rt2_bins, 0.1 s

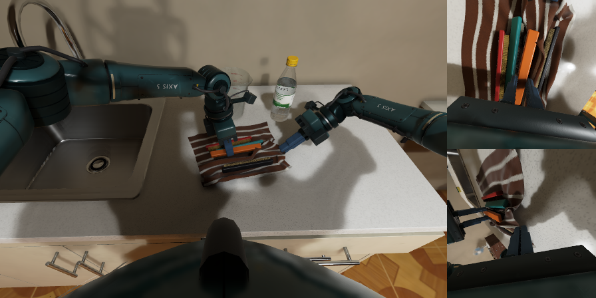R 531 -180 936, -21 74 -64, 19 -61 -77, 2. L 514 -14 953, -3 -18 -98, -98 -21 7, 19. Base. Head 0 48. Camera 108 0 1402, 67 0 -74, 0 -100 0

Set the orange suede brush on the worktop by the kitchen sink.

0 128 128 128 128 128 128 249 128 129 127 128 128 128 230 128 128 128 128 128
